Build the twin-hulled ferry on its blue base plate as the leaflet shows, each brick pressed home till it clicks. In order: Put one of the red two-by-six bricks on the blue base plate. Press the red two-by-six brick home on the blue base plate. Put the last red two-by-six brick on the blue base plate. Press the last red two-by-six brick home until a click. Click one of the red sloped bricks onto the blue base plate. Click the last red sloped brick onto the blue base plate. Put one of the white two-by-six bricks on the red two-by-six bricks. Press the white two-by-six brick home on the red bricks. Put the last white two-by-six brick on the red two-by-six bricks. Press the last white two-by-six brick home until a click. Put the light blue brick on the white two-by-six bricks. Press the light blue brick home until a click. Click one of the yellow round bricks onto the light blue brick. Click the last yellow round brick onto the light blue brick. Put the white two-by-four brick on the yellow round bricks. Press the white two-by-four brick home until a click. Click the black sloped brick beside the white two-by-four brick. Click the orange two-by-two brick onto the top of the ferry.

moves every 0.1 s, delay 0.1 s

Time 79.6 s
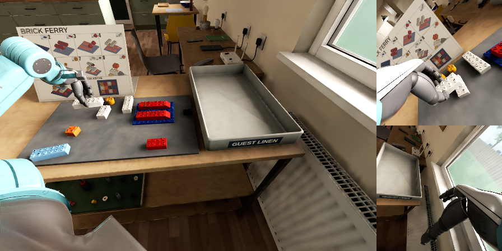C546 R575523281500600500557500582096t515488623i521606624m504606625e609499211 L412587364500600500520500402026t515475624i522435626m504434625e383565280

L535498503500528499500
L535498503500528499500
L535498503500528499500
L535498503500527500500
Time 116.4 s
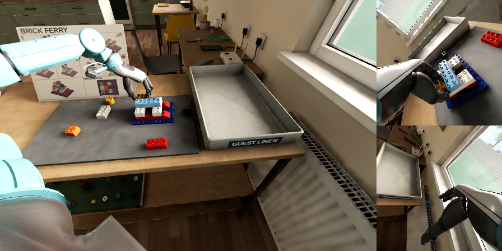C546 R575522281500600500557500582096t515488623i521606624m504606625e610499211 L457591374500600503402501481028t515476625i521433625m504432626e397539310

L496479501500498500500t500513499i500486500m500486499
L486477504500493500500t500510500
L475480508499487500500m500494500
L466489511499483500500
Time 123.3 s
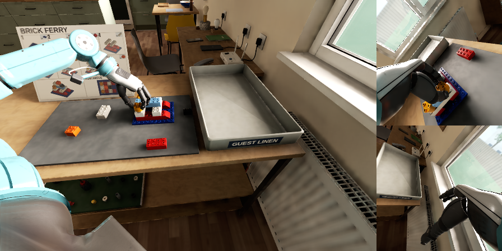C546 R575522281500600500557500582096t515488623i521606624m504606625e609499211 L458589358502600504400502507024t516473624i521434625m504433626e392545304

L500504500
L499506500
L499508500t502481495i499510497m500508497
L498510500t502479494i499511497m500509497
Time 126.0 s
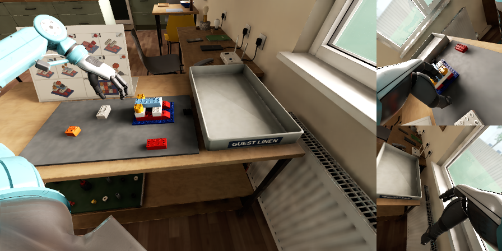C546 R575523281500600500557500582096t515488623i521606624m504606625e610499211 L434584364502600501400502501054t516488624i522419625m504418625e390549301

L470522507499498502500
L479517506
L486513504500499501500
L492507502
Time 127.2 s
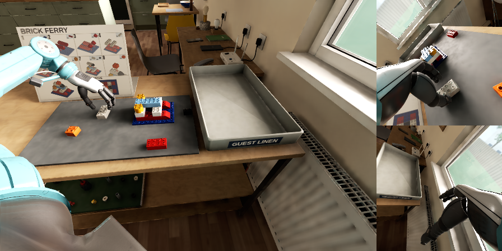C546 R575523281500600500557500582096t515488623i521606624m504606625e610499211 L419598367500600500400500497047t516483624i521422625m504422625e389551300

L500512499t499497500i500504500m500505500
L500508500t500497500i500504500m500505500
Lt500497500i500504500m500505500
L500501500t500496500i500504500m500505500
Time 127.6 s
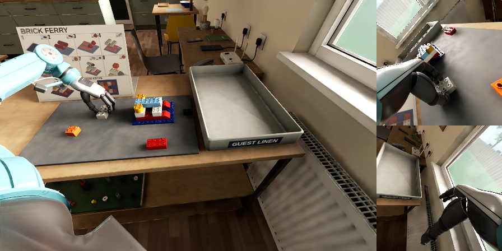C546 R575523281500600500557500582096t515488623i521606624m504606625e610499211 L419602366500600500400500497037t515479624i521427625m504428625e389551300

Lt500496500i500504500m500505500
Lt500496500i500504500m500505500
Lt500496500i500504500m500505500
Lt500501500i500504500m500500499
Lt500495499i500501500m500502499
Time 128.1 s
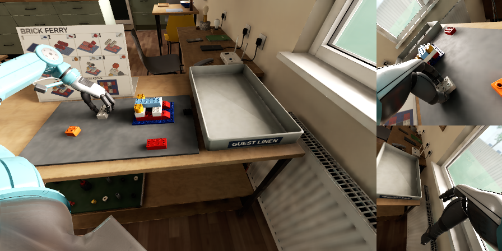C546 R575523281500600500557500582096t515488623i521606624m504606625e609499211 L419602366500600500400500497029t515476625i521432625m504433626e389551300

Lt501485496i499506498m500505498
Lt502477493i499511496m500508497
Lt502476493i499513496m500509497
Li500514496
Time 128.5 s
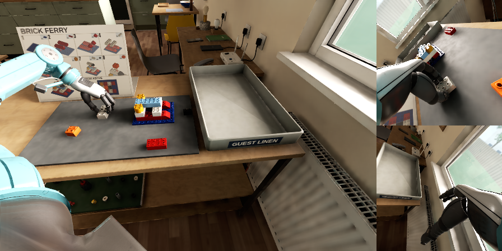C546 R575523281500600500557500582096t515488623i521606624m504606625e610499211 L419602366500600500400500497026t515474624i521433625m504433625e389551300

hold
L500498500m500509497
L501489500500499500500
L502478500500497500500
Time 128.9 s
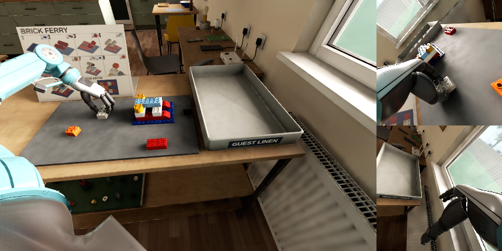C546 R575523281500600500557500582096t515488623i521606624m504606625e610499211 L419601366500600500400500497026t515474624i522433625m504433625e389551300

L509473500500491500500e496501493
L516473500500484499500
L521476500500478499500
L525478501500474499500
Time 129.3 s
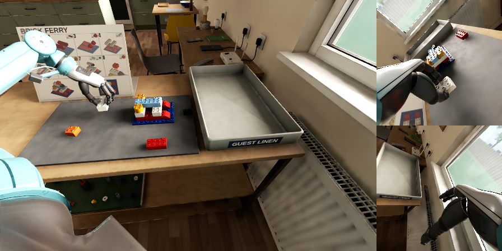C546 R575523281500600500557500582096t515488623i521606624m504606625e609499211 L424590366500600500402500480026t515474624i522433625m504433625e388552297

L526480501500472500500
L526480501500472500500
L527479500500472499500
L527480500500472499500
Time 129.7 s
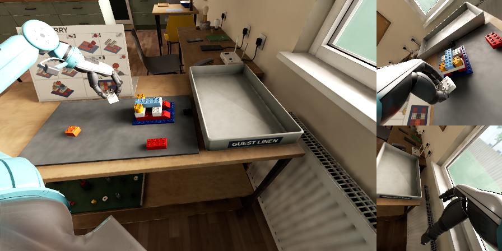C546 R575523281500600500557500582096t515488623i521606624m504606625e609499211 L435581367499600500418500443026t515474624i522433625m504433625e386555294

L527486500500471499500
L527493501500471499500
L528499501500471499500
L528502500500470499500
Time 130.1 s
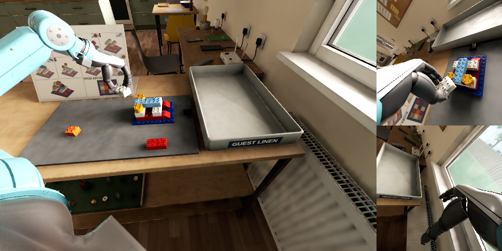C546 R575523281500600500557500582096t515488623i521606624m504606625e610499211 L446576367500600501449500414026t515474624i522433625m504433625e387553296

L527504500500471500500
L526506501501473500500
L522508501501476499500
L518510500500481499500
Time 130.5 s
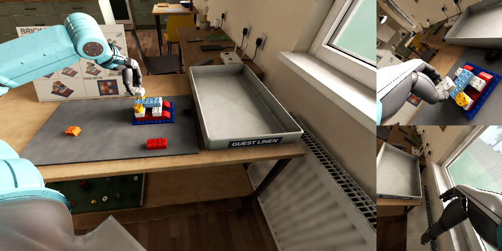C546 R575523281500600500557500582096t515488623i521606624m504606625e609499211 L458578367499600501488501401026t515474624i522433625m504433625e392544304

L511511500500487499500
L506512500500493500500
L503509500500497500500
L501505500
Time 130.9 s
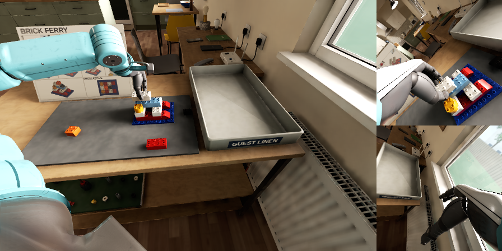C546 R575523281500600500557500582096t515488623i521606624m504606625e609499211 L462583367500600501504501400026t515474624i522433625m504433625e397539309

hold
hold
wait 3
L501501501
L502503502499500501500
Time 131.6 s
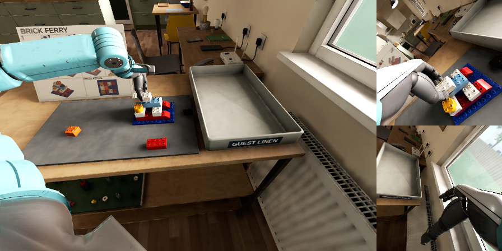C546 R575523281500600500557500582096t515488623i521606624m504606625e610499211 L462584367500600501505501400026t515474624i522433625m504433625e397539310

L501504501
L500503500
L500503500
L500503500
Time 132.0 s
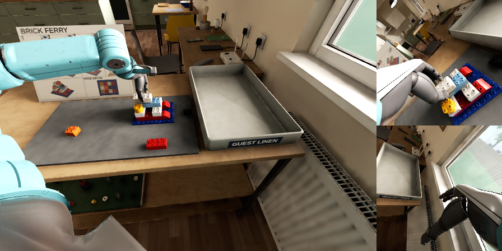C546 R575523281500600500557500582096t515488623i521606624m504606625e610499211 L463585368499600500505501400026t515474624i522433625m504433625e398538311

L500504500
L500505500
hold
Lt501478493
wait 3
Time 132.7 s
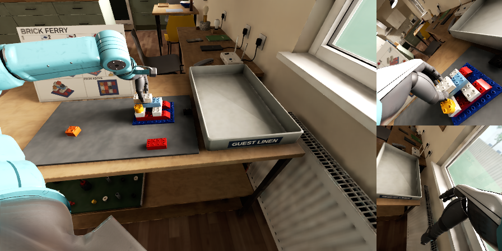C546 R575523281500600500557500582096t515488623i521606624m504606625e610499211 L463586368499600501505501400026t515474624i522433625m504433625e398538311

L500502500t500488498i499507499m500504499
L500501500t500500501i500501500m500501500
L500500500t500501500i500499500m500499500
L500499500t500501500i501498500m500498500
L500495500t500501499i500498500m500498500
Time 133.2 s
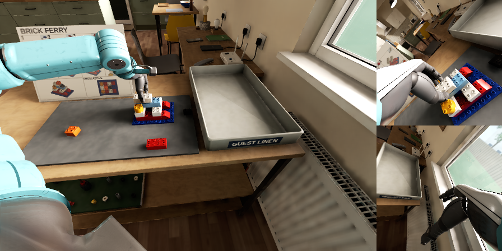C546 R575523281500600500557500582096t515488623i521606624m504606625e610499211 L463585368499600500505500400030t515476625i521432625m504432626e398538311

L500490499t500502500i500497500m500497500
L500486496500498499500t500504500i500495500m500495500
L500486492499497499500i500496500m500495500
L500492486
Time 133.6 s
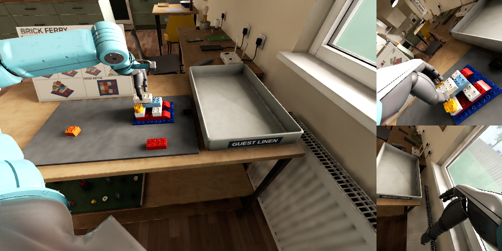C546 R575523281500600500557500582096t515488623i521606624m504606625e609499211 L463581366500600500506500400036t515479624i522427625m504428626e398537310

L500500481500499500500
L500505486
L500509495
L500513499
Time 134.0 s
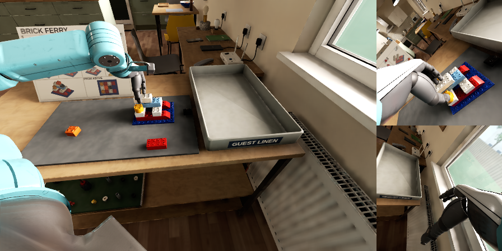C546 R575523281500600500557500582096t515488623i521606624m504606625e610499211 L463581361500600500508500400040t515481624i522426625m504426626e396539309

L501515499
L500517498
L500519499m501499501
L500516498i500498501
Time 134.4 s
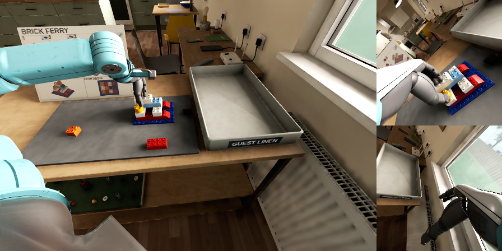C545 R575523281500600500557500582096t515488623i521606624m504606625e610499211 L463584361500600503508503400038t515481624i521427625m503427624e396539309

L500516496m501498502
L500516495m501498503
L500516495i500497501m501498503
L500516495
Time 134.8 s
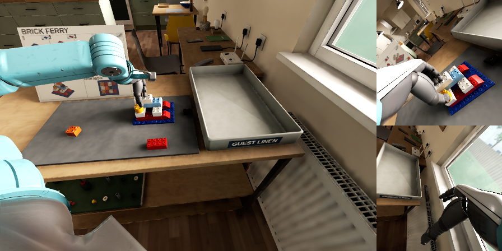C545 R575523281500600500557500582096t515488623i521606624m504606625e610499211 L463584361500600505508505400040t515481624i521426625m503425624e396540309

L500514496m502499503
L500508499m502500503
L500501502
L500494503i499500500m501501502
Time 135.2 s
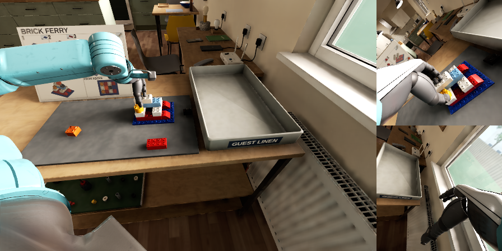C546 R575523281500600500557500582096t515488623i521606624m504606625e610499211 L463583360500600503508503400042t515481624i521424626m504424626e396540309

L500489502i499500500
L500490501i500501500m500501500
Lm499501499
L500499501m499501498
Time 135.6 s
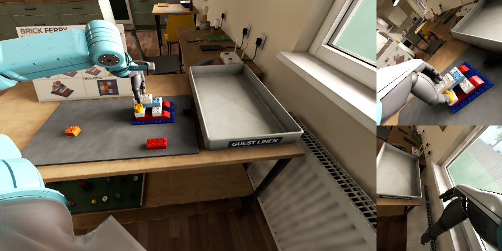C546 R575522281500600500557500582096t515488623i521606624m504606625e609499211 L463580361500600500508500400041t515481624i521425626m505425627e396538309

hold
hold
hold
L504495501500505500500t500505500i500495500m500494500
L508491502500511500500t500511500i500490500m500489500
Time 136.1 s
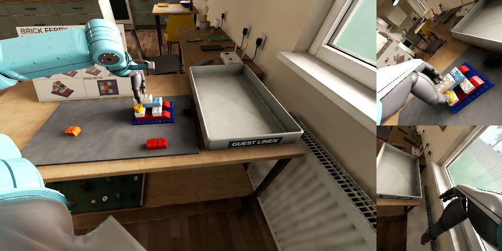C546 R575522281500600500557500582096t515488623i521606624m504606625e609499211 L463580361500600500508500400040t515481624i521425626m504426625e396538309

L512490503500518500500t500516500i500485500m500484500
L516492504500523500500t501518500i500483500m500483500
L519494504500527500500t501517500i500486500m500483500
L521497505500530500500i500489500
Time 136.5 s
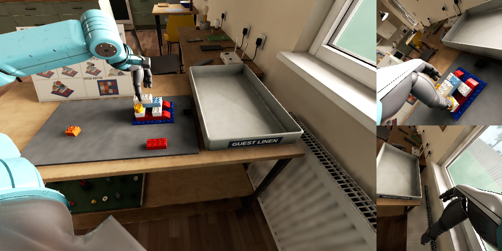C546 R575522281500600500557500582096t515488623i521606624m504606625e610499211 L468576362500600500483500401071t515496625i521410626m504410626e396537309

L521498505500531499500e503499504
L521499505500531499500e506498507
L521500505500531499500e509495509
L521500505500531500500e511492511
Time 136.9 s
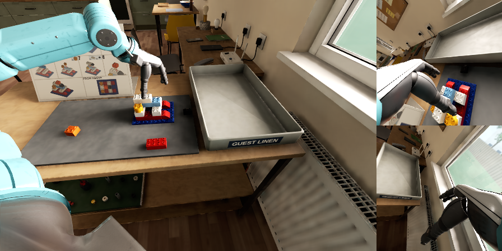C546 R575522281500600500557500582096t515488623i521606624m504606625e609499211 L477574364500600500442500419094t515507624i521399626m504399625e398535311

L521500505501530500500
L522503505500530500500
L521509505500530500500
L520515505500530499500
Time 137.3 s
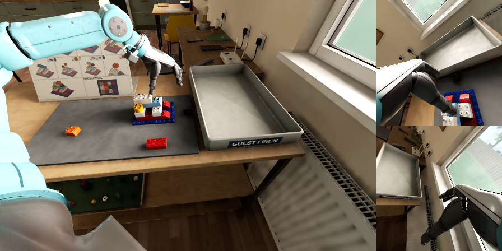C546 R575522281500600500557500582096t515488623i521606624m504606625e609499211 L486575366499600500412499452094t515507624i521399626m504399625e405532316

L519519505500528499500
L517522504501525499500
L512528502501517500500e519500511
L505532501500509500500e513500507
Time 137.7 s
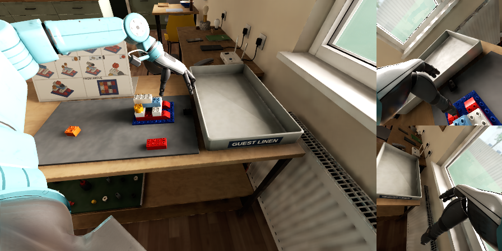C546 R575522281500600500557500582096t515488623i521606624m504606625e609499211 L494582368500600500400500491094t515507624i521399626m504399625e415531323

L501527501
L500521500
L500511500
hold
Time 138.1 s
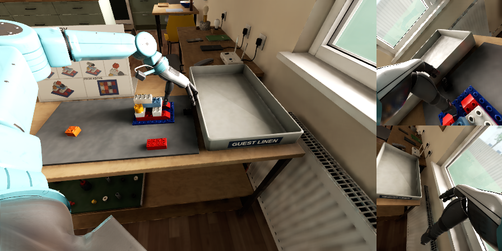C546 R575523281500600500557500582096t515488623i521606624m504606625e610499211 L496594368500600499400500499094t515507624i521399626m504399625e419532325

hold
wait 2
L500505499
L500510499
L500513499
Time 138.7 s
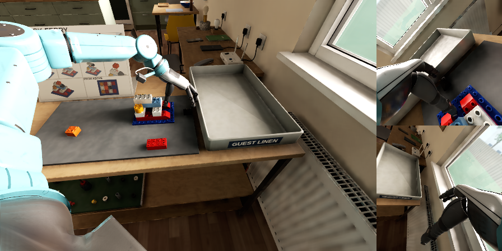C546 R575523281500600500557500582096t515488623i521606624m504606625e610499211 L496596368500600500400500499094t515507624i521399626m504399625e419533326

L500512500e503497501
L500510499
L500505500501500500500
L500503500
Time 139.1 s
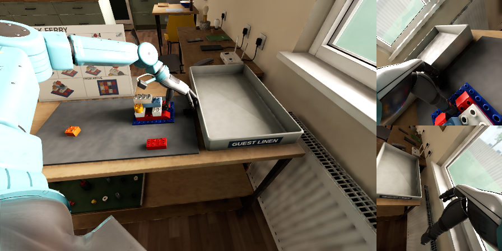C546 R575523281500600500557500582096t515488623i521606624m504606625e609499211 L496600368500600500400500499094t515507624i521399626m504399625e420532326

hold
hold
hold
Lt500495500i500504500m500505500
Lt500490500i500509500m500511500
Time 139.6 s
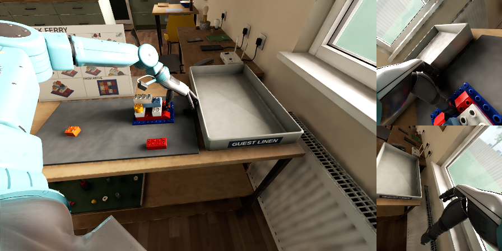C546 R575522281500600500557500582096t515488623i521606624m504606625e609499211 L496601368500600500400500499094t515507624i521399626m504399625e420532326

Lt500489500i500510500m500512500
Lt500491499i500509499m500512500
Lt499490500i500509500m500510500
Lt499496500i500509500m500505500
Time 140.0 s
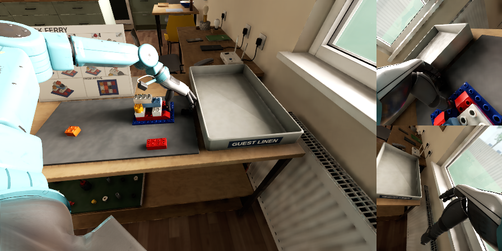C546 R575522281500600500557500582096t515488623i521606624m504606625e609499211 L496601368500600500400500499070t516496625i521410626m504411625e420532326

Lt500496500i500504500m500504500
Lt500497500i500503500
Lt500501500i500500499m500501500
Lt500495500i500505500m500502500
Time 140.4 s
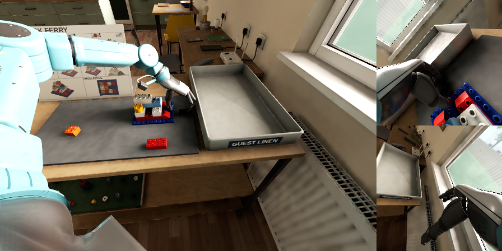C546 R575522281500600500557500582096t515488623i521606624m504606625e609499211 L496601368500600500400500499057t515490625i521418626m504418626e420532326

Lt500499500i500501500m500501500
Lt500495500i500503500m500502500
Lt500501500i500498500m500499500
Lt500501500m500499500
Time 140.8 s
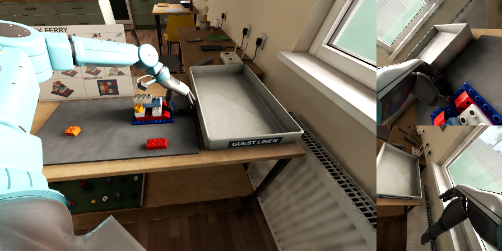C546 R575522281500600500557500582096t515488623i521606624m504606625e609499211 L496601368500600500400500499052t515487625i521420625m504419626e420532326

Lt500501500
hold
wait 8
L504501499500504500500t500495500i500505500m500505500
L508501498500508500500
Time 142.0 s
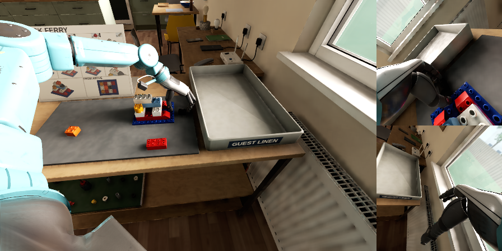C546 R575522281500600500557500582096t515488623i521606624m504606625e609499211 L496601368500600500400500499054t515488625i521419625m504419626e420532326

L508502498500507500500t500495500i500505500m500505500
L506503498500504500500t500495500i500505500m500505500
L502502499500502500500t500496500i500505500m500505500
Lt500496500i500505500m500505500
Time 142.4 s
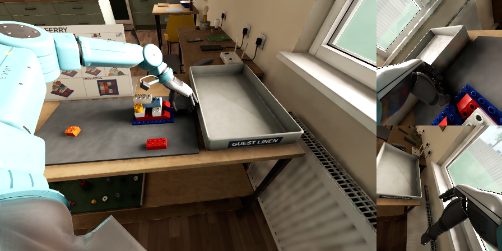C546 R575523281500600500557500582096t515488623i521606624m504606625e609499211 L499602367500600500400500508043t515482625i521425626m504425626e424533327

Lt500495500i500505500m500505500
Lt500495500i500505500m500505500
Lt500495500i500506500m500506500
Lt500495500i500506500m500506500
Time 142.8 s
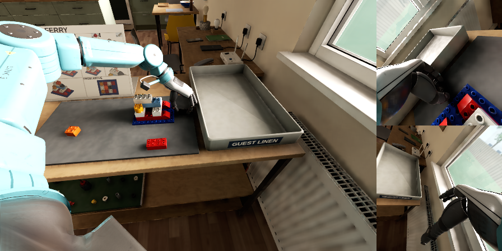C546 R575522281500600500557500582096t515488623i521606624m504606625e609499211 L499602367500600500400500509031t515477625i521431626m504431626e424533328

Lt500495499i500503499m500501499
Lt501486496i500507497m500503498
Lt502477493i500512496m500506497
Lt502476492i499515495m500508497
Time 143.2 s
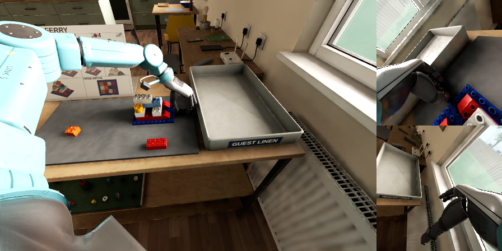C546 R575522281500600500557500582096t515488623i521606624m504606625e609499211 L499602367500600500400500509028t515476625i521433625m504433625e424533328

Lm500509497
Li499516495
hold
hold
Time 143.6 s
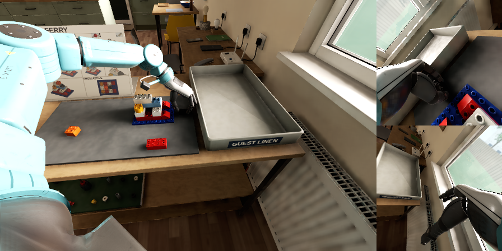C546 R575522281500600500557500582096t515488623i521606624m504606625e609499211 L499602367500600500400500509026t516474624i521433625m504433625e424533328

L500488500
L499476500500502500500
L494469501500510500500
L489469501500518500500
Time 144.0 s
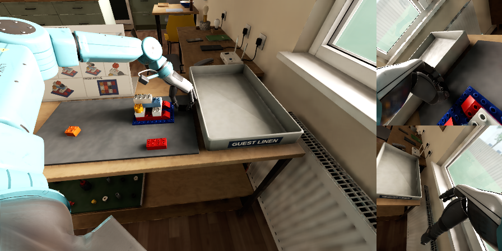C546 R575522281500600500557500582096t515488623i521606624m504606625e609499211 L498595367500600500401500512026t516474624i521433625m504433625e423531327

L485471501500524500500
L482472501500528500500
L481473501499530500500
L481475501499530500500
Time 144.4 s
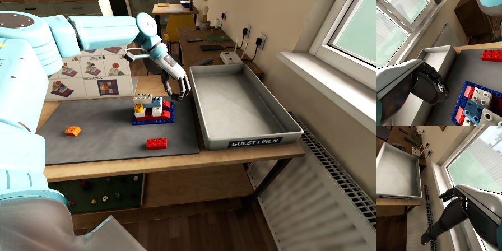C546 R575522281500600500557500582096t515488623i521606624m504606625e609499211 L491583368501600501412500547026t516474624i521433625m504433625e426529328

L481480501500531500500
L481485501500532500500
L480490501500532501500
L480492501500532501500
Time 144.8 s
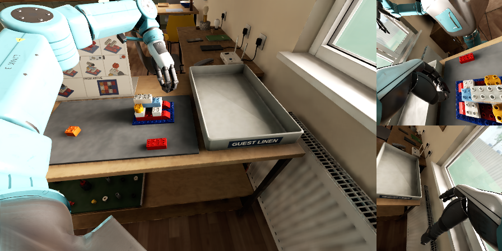C546 R575522281500600500557500582096t515488623i521606624m504606625e609499211 L483575368502600500442501581026t516474624i521433625m504433625e435527330

L482497501499529500500
L485502501499525501500e521496502
L487506501500522501500e517490499
L489513501500518500500e511494499
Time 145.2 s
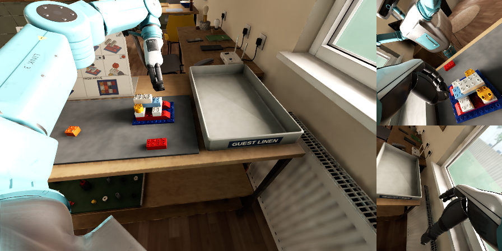C546 R575522281500600500557500582096t515488623i521606624m504606625e609499211 L476574368502600498478502598026t516474624i521433625m504433625e444527331

L491521501500513500500e505504501
L495522501500507501500
L498516500
L500510499
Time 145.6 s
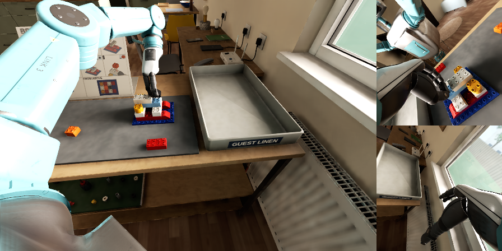C546 R575523281500600500557500582096t515488623i521606624m504606625e610499211 L473582369501600498495502600026t516474624i521433625m504433625e447527332

L501505500
L500502500
hold
L500500500t501478493
